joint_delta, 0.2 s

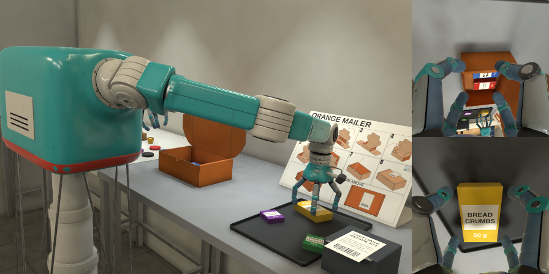R joints 49 67 -56 68 84 -77 -105, 496 -517 40, 0 0 -100, -41 91 0, 96, tips 0 -54 123, 55 0 123, 0 55 123, -55 0 124. L joints 45 44 -29 110 73 -97 -79, 454 183 166, 13 -34 -93, 73 66 -14, 56, tips 0 35 123, 35 0 123, 0 -35 123, -35 0 123. Torso joints 508. Base. Camera -454 -991 448, 70 68 -21, 71 -71 4

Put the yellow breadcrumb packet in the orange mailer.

R498494499492497504496499t500499500i500500500m500500500r500500500 L500500500500500500500501t500500500i501500500m500500500r500500500
